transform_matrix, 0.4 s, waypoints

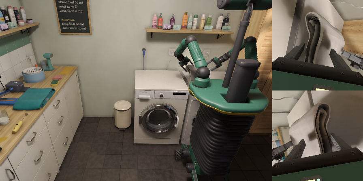R 606 -74 159, 26 67 -69, 0 -72 -70, 85. L 605 128 160, 27 -67 -69, 0 -72 70, 85. Base. Camera -1232 747 869, 87 -1 -48, 0 -100 2
right matrix: 0.965 0.001 0.262 0.606 -0.182 -0.719 0.671 -0.074 0.189 -0.695 -0.693 0.159; gripper: 0.085
left matrix: 0.963 0.005 0.271 0.605 0.192 -0.715 -0.672 0.128 0.190 0.699 -0.689 0.160; gripper: 0.085
base: 0.000 0.000 0.000

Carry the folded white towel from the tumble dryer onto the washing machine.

right matrix: 0.967 0.005 0.254 0.604 -0.179 -0.695 0.696 -0.061 0.180 -0.719 -0.671 0.161; gripper: 0.082
left matrix: 0.965 0.000 0.263 0.604 0.190 -0.693 -0.696 0.118 0.182 0.721 -0.668 0.161; gripper: 0.082
base: 0.002 0.122 0.003
